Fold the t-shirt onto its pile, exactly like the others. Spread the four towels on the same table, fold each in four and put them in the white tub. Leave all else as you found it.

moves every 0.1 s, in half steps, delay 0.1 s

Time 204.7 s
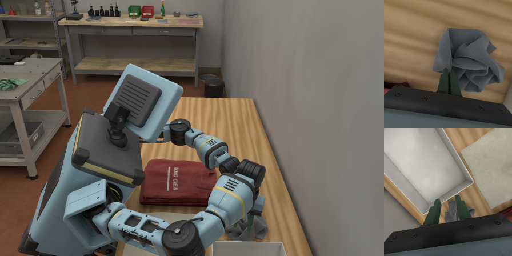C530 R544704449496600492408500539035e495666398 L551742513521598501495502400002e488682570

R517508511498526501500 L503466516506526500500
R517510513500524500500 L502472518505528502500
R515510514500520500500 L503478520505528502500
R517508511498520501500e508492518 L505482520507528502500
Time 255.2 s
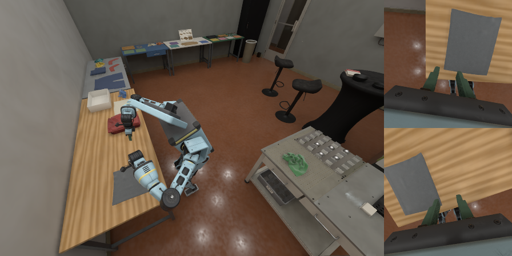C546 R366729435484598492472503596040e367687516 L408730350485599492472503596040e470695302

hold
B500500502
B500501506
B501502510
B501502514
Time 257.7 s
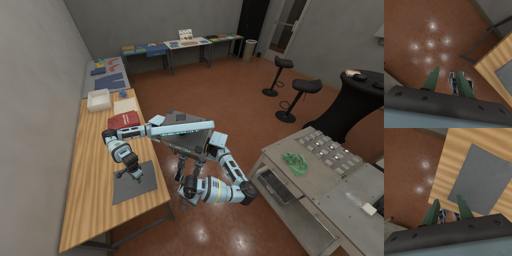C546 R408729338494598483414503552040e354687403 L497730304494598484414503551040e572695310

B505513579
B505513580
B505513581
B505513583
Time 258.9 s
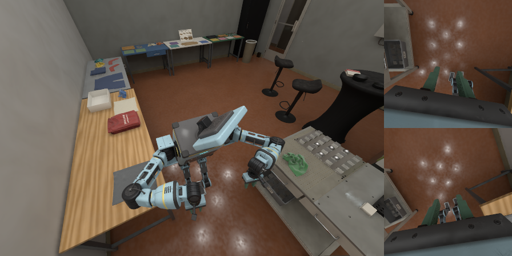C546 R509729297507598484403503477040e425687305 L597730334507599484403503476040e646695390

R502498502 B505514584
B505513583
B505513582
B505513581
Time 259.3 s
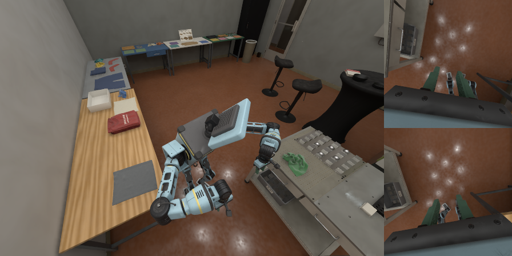C546 R547729302511598486412503452040e464687287 L622730361511599486412503452040e655695428

B505513580
B505513579
B505512577
B505512574
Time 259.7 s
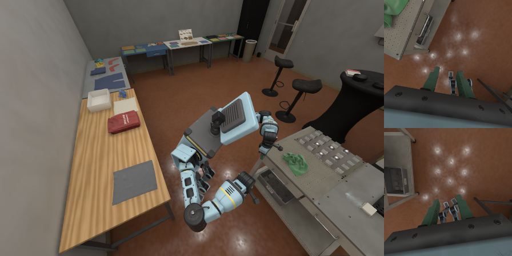C546 R580729315514598489426503432040e503687281 L638730391514598490427503432040e654695464

B505512573
B505511570
B504510568
B504510565
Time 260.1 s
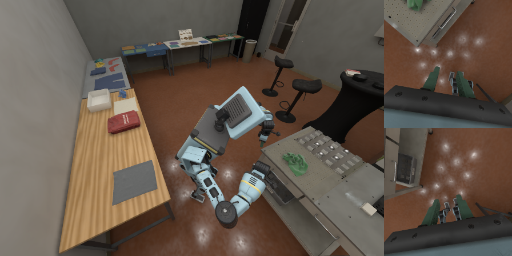C546 R607729334516598493443503418040e540687283 L646730420516598493444503417040e645695496

B504510563
B504510560
B504509557
B504509554
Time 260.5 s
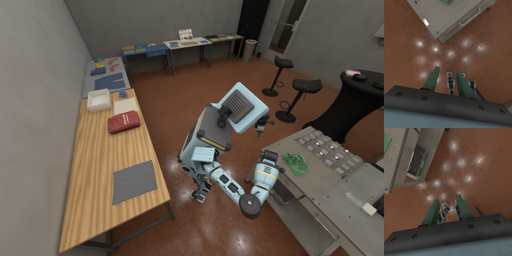C546 R625729354517598496460503408040e570687292 L648730447517598496460503408040e632695521

B504508550
B503507547
B503507544
B503506540
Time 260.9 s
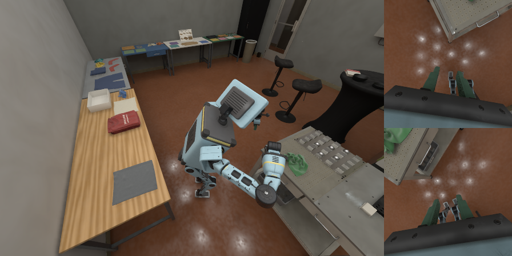C546 R637729373518598499475503403040e593687303 L645730468517599499475503403040e618695539

B502506536
B502505533
B502505529
B502504525
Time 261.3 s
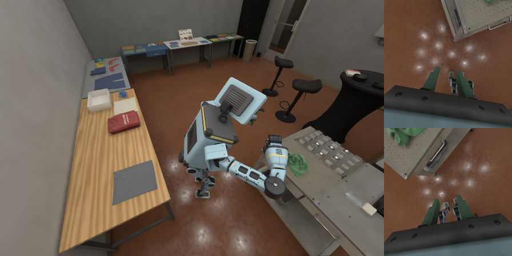C546 R644729387518598501485503401040e608687314 L641730482517598501486503401040e606695551

B502503520
B501502517
B501502513
B501502509
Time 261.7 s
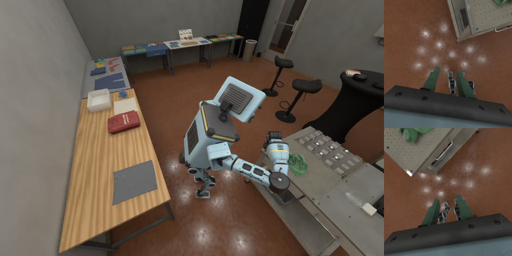C546 R647729395518598502491503400040e617687320 L639730490517599502492503400040e598695557

B500501505
hold
hold
hold
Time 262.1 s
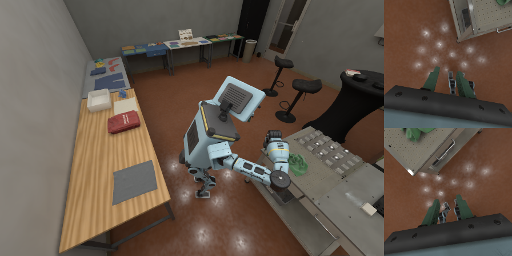C546 R648729397518598502493503400040e619687322 L638730492517599502493503400040e596695558

hold
hold
B500499500
B502497501
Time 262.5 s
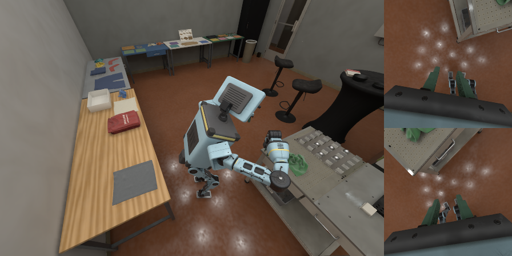C546 R648729397518598502493503400040e619687322 L638730492517599502493503400040e596695558

B504495503
B507491504
B509488505
B511485507
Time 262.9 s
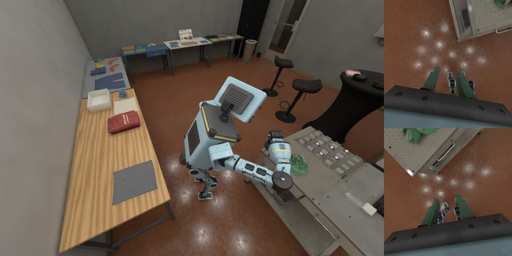C546 R650729396518598502494503400040e621687321 L640730490517598502494503400040e597695557

B513482508
B516479509
B518477510
B519475512
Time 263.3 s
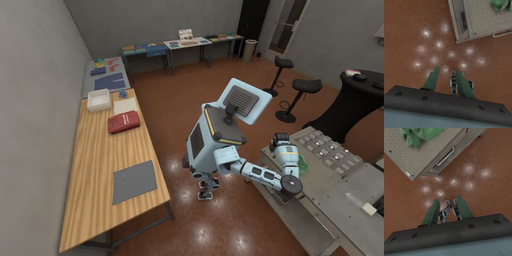C546 R658729391518598503496503400040e631687316 L645730485517598502497503400040e601695551

B521472513
B522470513
B524468514
B525467515
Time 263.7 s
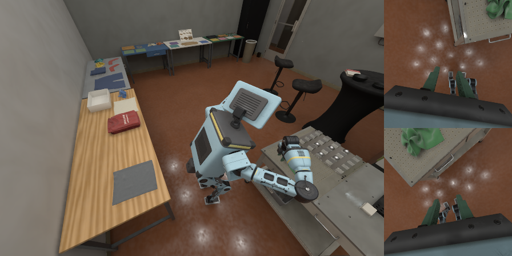C546 R671729384518598503500503400040e645687308 L654730478517598503501503400040e606695542

B526466515
B527464516
B528463517
B529462517
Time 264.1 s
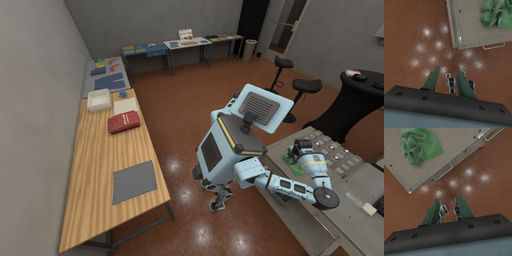C546 R686729377517598504505503400040e664687300 L665730470517598504505503400040e614695532

B529462517
B529462517
B528462517
B528463517
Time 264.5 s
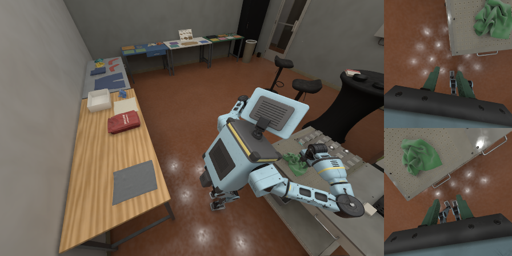C546 R704729370517598505510503401040e686687292 L678730461517599505511503401040e624695521

B528463516
B528464516
B526465516
B525466515
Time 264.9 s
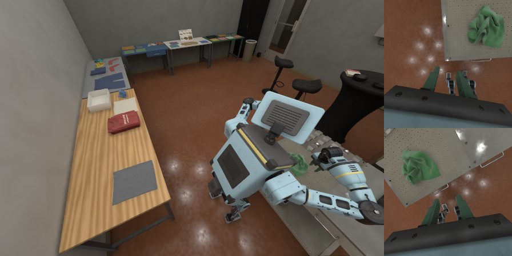C546 R721729363517598506515503401040e707687285 L691730453516599506516503401040e633695510

B524468514
B523470514
B521472513
B519474511
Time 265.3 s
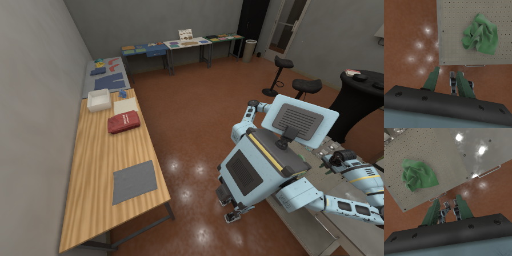C546 R736729359516598507520503402040e726687280 L701730447516599506520503402040e642695501

B518477510
B516480509
B513482508
B511484507
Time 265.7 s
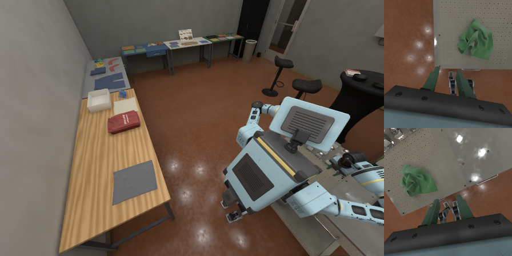C546 R747729356516598507523504403040e740687276 L710730444516599507523503403040e649695495

B509487506
B507491504
B505494503
hold
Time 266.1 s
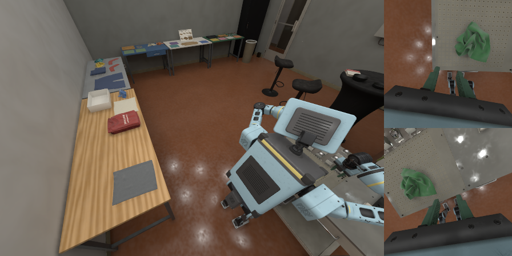C546 R752729355516598508524504403040e748687275 L714730441516599507525503403040e652695492

hold
hold
hold
hold
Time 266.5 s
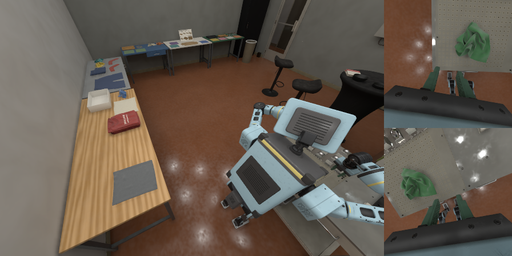C546 R752729355516598508524503403040e749687275 L713730442516598507525503403040e653695492

R500502502500500500494 L502500500500500500494
R492510513500506502500 L500504500500496500500
R487522525500512504500 L498508502498490502500
R482532536500518504500 L498514504496486502500
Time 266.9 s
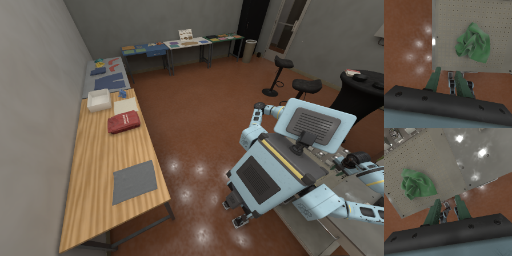C546 R751731357515599507521504402034e749687276 L714731442515599507527503404034e653695492

R479540546499522506500 L500518504496484502500
R476548550499524506500 L500522504498482502500
R476552550499524506500 L500524504496480504500
R479554546501526506500 L500528502496480504500
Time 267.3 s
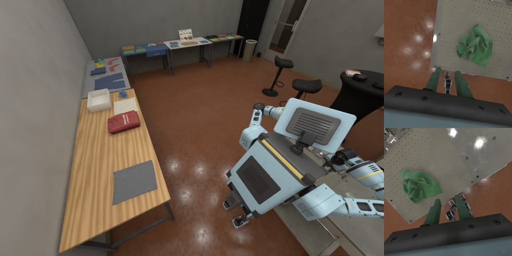C546 R747740367512599504504504400034e752690287 L713735442513599507539501408034e653697492

R481556544501526506500 L500530504496480502500
R481558540501526508500e505526545 L500530502496480502500
R484560536499526508500e503524541 L500530502496480502500
R488560531499526506500 L500532502496480504500
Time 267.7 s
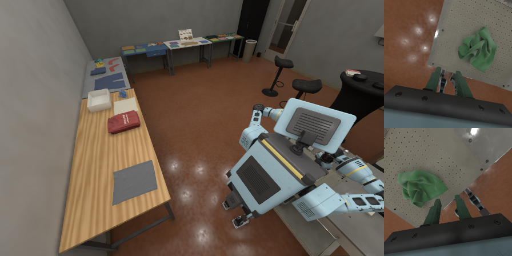C546 R743753376507600502484503401034e754696298 L713741443510599505553499415034e652700492

R491562529501526506500 L500534502496480504500
R493564525501522506500 L500536500496478504500
R496564522500516504500 L500538500496478504500
R498566520500514502500 L500540500495478506500
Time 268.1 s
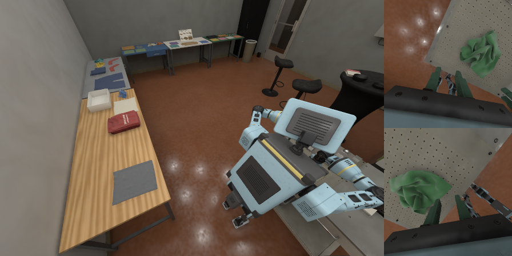C546 R741767383503600501466502406034e754704306 L713749443507600503567498425034e652704492

R498570518500512502500 L500544500497478506500e502514498
R500566514500510502500 L500542500497480506500
R503558510500510502500 L500538500495482506500
R501546508500508502500 L500530500498486504500
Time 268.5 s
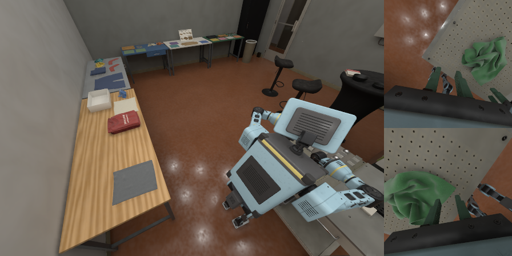C546 R741782386501600500458501409034e753712311 L713759443502600501578500437034e653708492

R501534506500504502500 L500522500498490502500
R502518502500502500500 L500510498
L500504500500498500500
hold
